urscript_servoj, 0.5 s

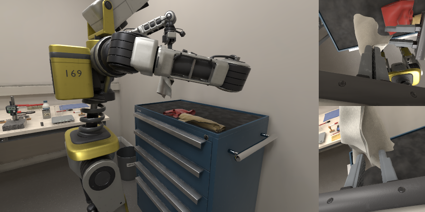R joints 76 34 -71 107 -80 36 -19, 445 78 610, 14 93 -34, 99 -15 0, 25. L joints 126 23 -96 70 -61 109 -156, 465 124 727, 0 0 -100, -44 -90 0, 3. Torso joints 483. Base. Camera -117 -626 614, 55 81 -20, 83 -56 0
servoj([1.3251, 0.5910, -1.2358, 1.8665, -1.3978, 0.6219, -0.3234]) # right
rq_move(196) # right
servoj([2.1953, 0.4031, -1.6709, 1.2250, -1.0648, 1.8986, -2.7229]) # left
rq_move(249) # left
set_torso([0.483])
set_base([0.000, 0.000, 0.0000])

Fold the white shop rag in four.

rq_move(226) # right
rq_move(245) # left
set_base([0.000, 0.000, 0.0004])
